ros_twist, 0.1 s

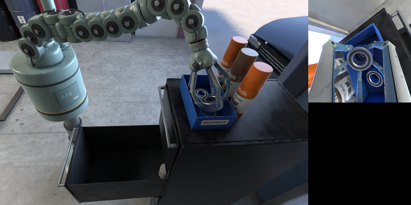R 771 258 725, 57 -7 -82, -65 58 -50, 75, tips 0 -44 191, 42 -14 192, 27 37 192, -25 34 191, -40 -13 191. Camera 860 -244 1163, -40 57 -72, 77 64 8

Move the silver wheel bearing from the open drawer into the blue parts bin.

twist: {linear: {x: -0.007, y: 0.015, z: 0.006}, angular: {x: 0.00, y: 0.00, z: 0.00}}
gripper: {position: 0.076}
thumb: {thumb_x: 0.000, thumb_y: -0.010, thumb_z: 0.003}
index: {index_x: 0.000, index_y: 0.000, index_z: 0.000}
middle: {middle_x: 0.016, middle_y: 0.009, middle_z: 0.006}
ring: {ring_x: 0.000, ring_y: 0.000, ring_z: 0.000}
little: {little_x: 0.000, little_y: 0.000, little_z: 0.000}
